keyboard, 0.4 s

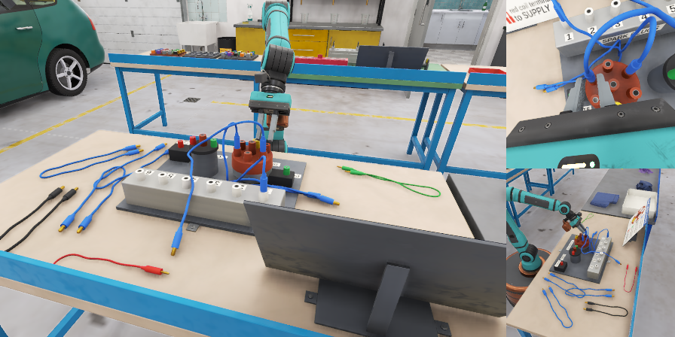R 31 341 763, -17 77 -62, -96 0 27, 22. Base. Camera 485, 0 50 87, 100 0 0

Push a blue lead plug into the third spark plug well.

> d13 r86 w52 i3 e1 l1
